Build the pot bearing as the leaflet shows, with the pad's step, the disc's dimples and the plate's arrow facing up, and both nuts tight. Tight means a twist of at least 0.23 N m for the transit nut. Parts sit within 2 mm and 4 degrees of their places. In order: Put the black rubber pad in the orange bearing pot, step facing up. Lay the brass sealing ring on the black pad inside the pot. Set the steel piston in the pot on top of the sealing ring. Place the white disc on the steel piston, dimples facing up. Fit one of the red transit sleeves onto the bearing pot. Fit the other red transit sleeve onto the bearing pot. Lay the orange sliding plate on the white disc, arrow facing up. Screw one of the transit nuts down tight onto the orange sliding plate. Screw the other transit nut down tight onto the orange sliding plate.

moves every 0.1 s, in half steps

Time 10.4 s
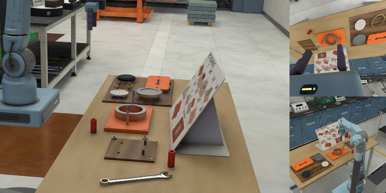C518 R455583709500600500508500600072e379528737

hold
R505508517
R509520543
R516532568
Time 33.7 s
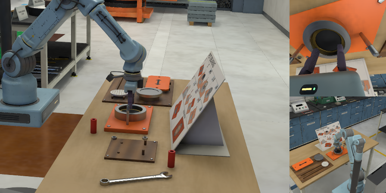C518 R495650687500600500508500600050e434554710

R513432538
R519438562
R524454579
R525472587
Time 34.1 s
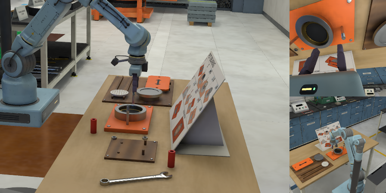C518 R499639701500600500508500600050e431549718

R526488593
R526496595
R529504597
R528510595
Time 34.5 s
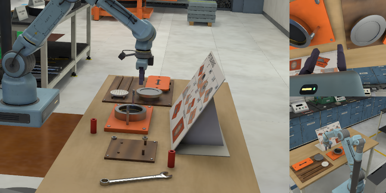C518 R505638722500600500508500600050e434549728

R526516593
R526522593
R526528591
R525530587
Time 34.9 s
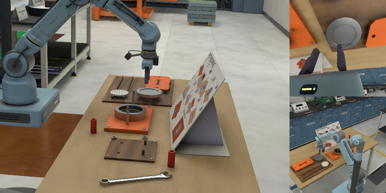C518 R511643742500600500508500600050e439553737

R520534568
R514532548
R506520525
hold
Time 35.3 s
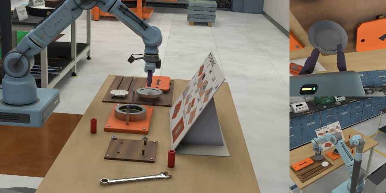C518 R513649751500600500508500600050e444557743

hold
hold
R500518500
R500536498
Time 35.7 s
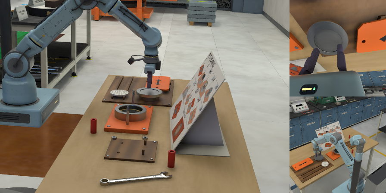C518 R513651751500600500508500600050e445558742

R500536498
R500524500
R500516500
R500512500
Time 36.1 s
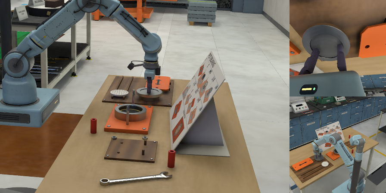C518 R513656751500600500508500600050e447560742

hold
hold
R500502500500500500522
hold
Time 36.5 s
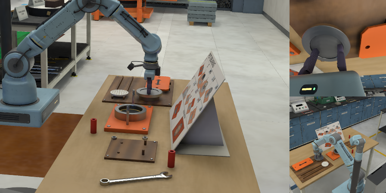C518 R513657751500600500508500600051e447560742

hold
hold
hold
hold
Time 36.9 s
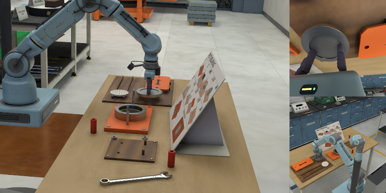C518 R513657751500600500508500600059e447560743

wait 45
R499498496
R499492496498500500500
R499488496
R499484496
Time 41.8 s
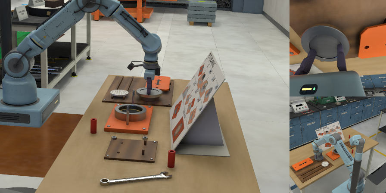C518 R513657751500600500508500600059e447560743

R499480496496500501500
R502476498
R502476500
hold
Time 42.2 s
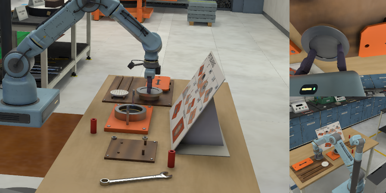C518 R513655751500600500508500600059e446560742

hold
hold
hold
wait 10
R497460492
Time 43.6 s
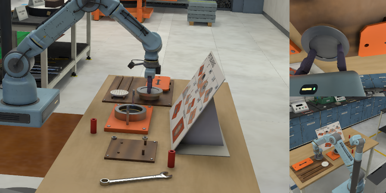C518 R513655751500600500508500600059e446560742

R493434485
R488422467
R486428454
R484436440
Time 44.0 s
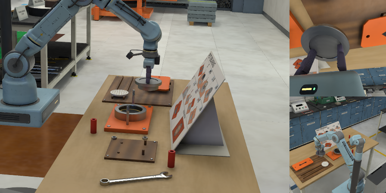C518 R512643744500600500508500600059e440554739

R481442434
R478448431
R478454429
R477458425
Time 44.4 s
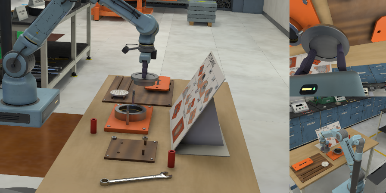C518 R507633727500600500508500600059e434549733

R479464422
R479470422
R477476423
R474480421
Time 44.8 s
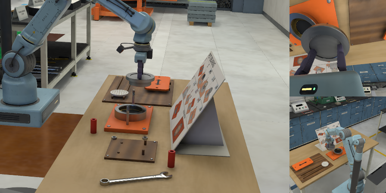C518 R503629713500600500508500600059e430546726

R474486421
R477498423
R477508427
R478524433
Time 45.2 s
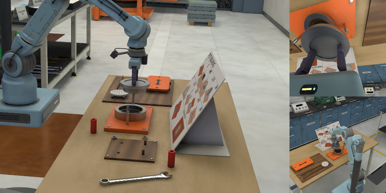C518 R497632694500600500508500600059e428547719

R482536444
R487546462
R492546479
R497522492
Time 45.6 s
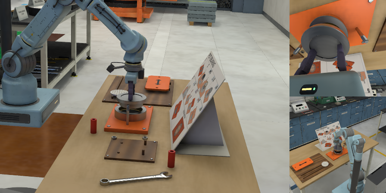C518 R495644686500600501508499600059e431551713

R498498500
hold
hold
hold
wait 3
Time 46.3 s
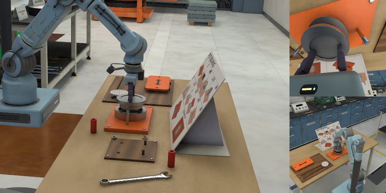C518 R495645687500600500508500600059e432551713

R498496500
R498504498
R498506498
R498502500
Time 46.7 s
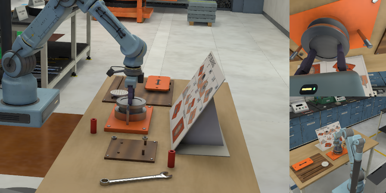C518 R495648687500600500508500600059e432552712

R498502500
R498506500
R498508500
R498504500498500500500
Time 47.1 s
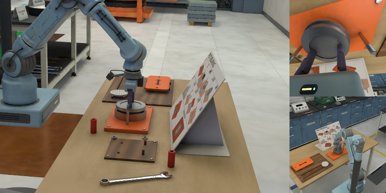C518 R495651687500600500508500600059e434553712

R498500500
R500502500
R500504500500500500500
hold
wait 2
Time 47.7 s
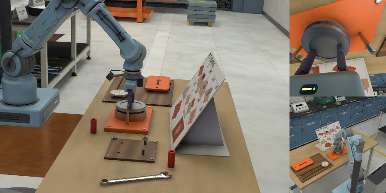C518 R495651687500600500508500600059e434553711

R500504500500500500490
hold
R498504500500500500494
hold
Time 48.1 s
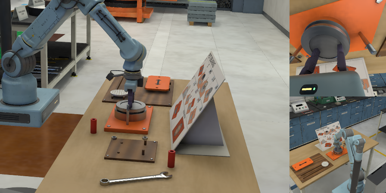C518 R495651687501600500508500600050e434553711

hold
hold
R498482502
R495460509
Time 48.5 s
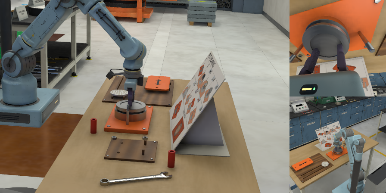C518 R495648687500600500508500600050e433553712

R488446539
R479446568
R475460590
R472476598
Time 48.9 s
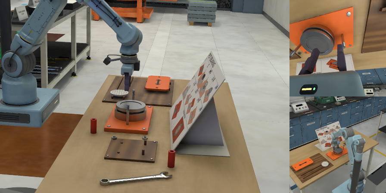C518 R490639703501600500508500600050e426545720

R473490602
R471498602
R471506604e478484536
R473512602
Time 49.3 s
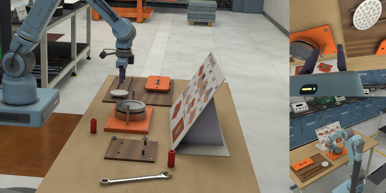C518 R483639725500600500508500600050e420540730

R472518600
R472522600
R471530602
R473538594
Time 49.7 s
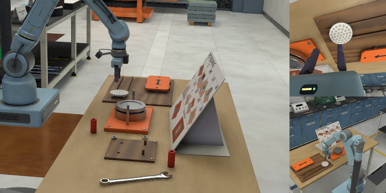C518 R477645747500600500508500600050e418539739

R480544572
R486544549
R492528524
hold
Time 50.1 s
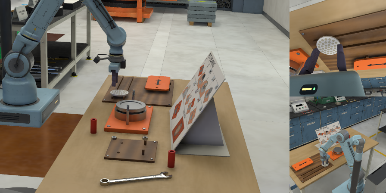C518 R475652756500600500508500600050e422541744

R500500498
hold
R500504500500500500522
R496522501
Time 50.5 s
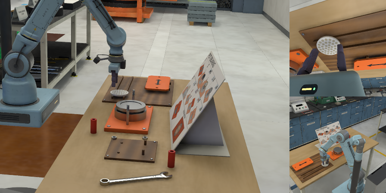C518 R474653756500600500508500600059e422541744

R494538501
R496536501
R498524500
R500516500
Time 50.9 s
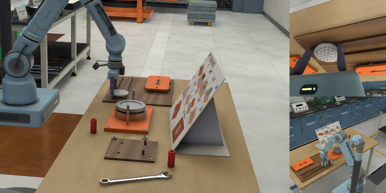C518 R474660756500600500508500600072e427544745

R504510499
R504504499
hold
hold
R500500500500500500493
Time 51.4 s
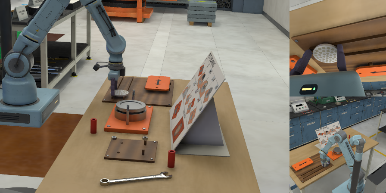C518 R474661756500600500508500600072e428544745

R500500500500500500496
hold
R500500500500500500493
hold
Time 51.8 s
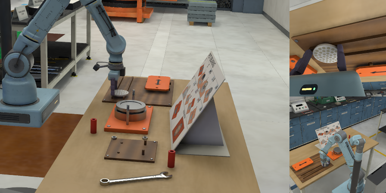C518 R474661756500600500508500600071e428544745

hold
hold
hold
R501474496
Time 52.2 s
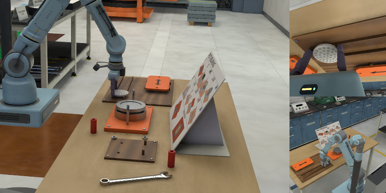C518 R474660756500600500508500600071e428544745

R504448485
R507432460
R516432436
R518438418
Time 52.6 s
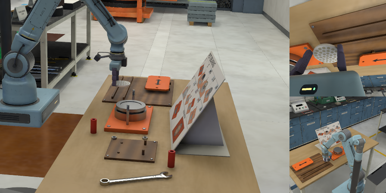C518 R477646746500600500508500600071e420539740

R521448407
R520462405
R522470401
R521478399
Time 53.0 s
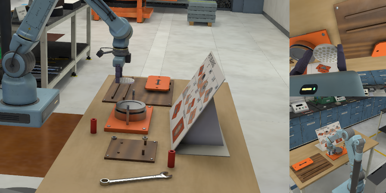C518 R481638725500600500508500600071e417538732

R523484397
R523492395
R523502395
R521518399
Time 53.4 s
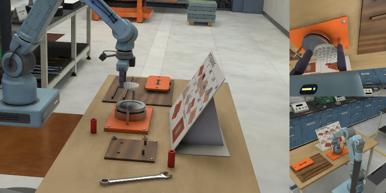C518 R486637702500600500508500600071e421541723

R518532406
R513548433
R507552460
R505534483
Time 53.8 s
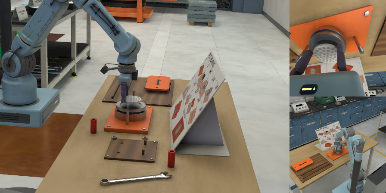C518 R489647689500600500508500600071e428548714

hold
hold
hold
R498510500
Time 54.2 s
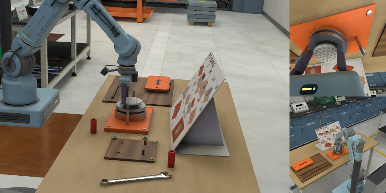C518 R489647689500600500508500600071e429549713

R498516500
R500516500
R500512500
hold
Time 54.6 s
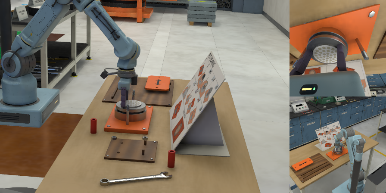C518 R489650689500600500508500600071e430550713

R500502500
hold
hold
R500502500500500500510
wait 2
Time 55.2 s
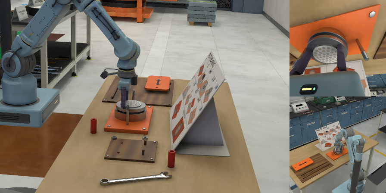C518 R489651689500600500508500600072e430550713

hold
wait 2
R496488499
R488476492
R474474464
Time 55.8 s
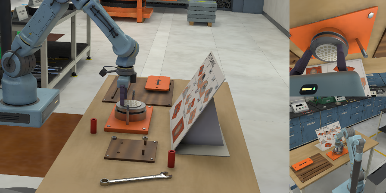C518 R487647687500600500508500600072e428549713

R460480434
R453488417
R451496413
R449504413
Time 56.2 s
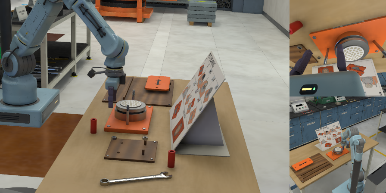C518 R477645669500600500508500600072e422547706

R447508414
R449508413
R449510413
R457510426
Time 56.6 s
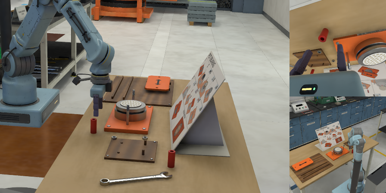C518 R466647651501600500508500600072e418549696

R468508445
R483504470
R494500491
hold
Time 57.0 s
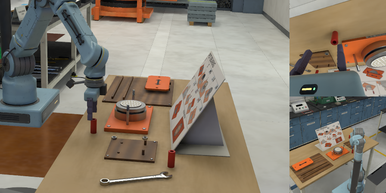C518 R463648645501600500508500600072e416551692

R500500500
R500504500500500502462
R501516504
R501528506500500500500
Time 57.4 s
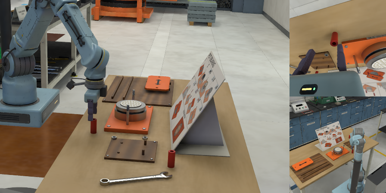C518 R463649646500600500508500600063e417551692

R501530504
R500526500
R500526500
R500524500
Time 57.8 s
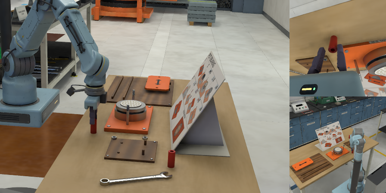C518 R463656646500600500508500600034e419554690

R500520500
R500514500
hold
hold
hold
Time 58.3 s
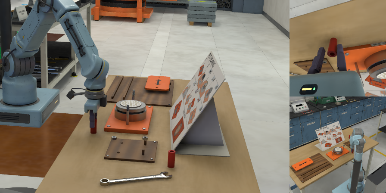C518 R463659646500600500508500600034e420555689

R500500500500500500466
hold
hold
hold
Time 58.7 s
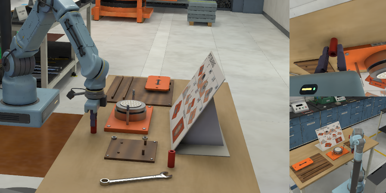C518 R463659646500600500508500600021e420555689

hold
hold
hold
hold
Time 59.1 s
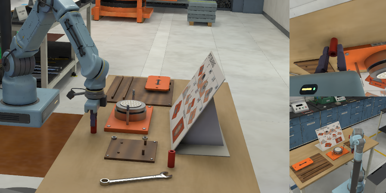C518 R463659646500600500508500600021e420555689

R504476501
R511452504
R529434513
R550426520
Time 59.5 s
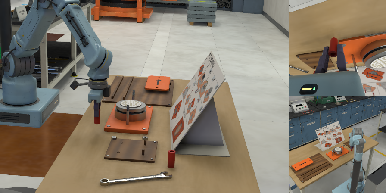C518 R468648648500600500508500600021e419552692

R566426527
R572434530
R576442532
R576448532
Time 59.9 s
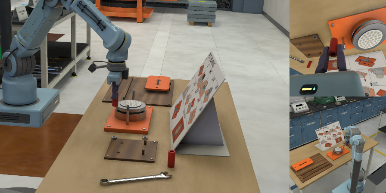C518 R483634654500600500508500600021e423551699

R570458529
R555470523
R528484511
hold
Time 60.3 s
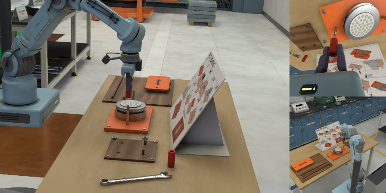C518 R493628658500600500508500600021e428554701

hold
hold
hold
R500518502
R500536502
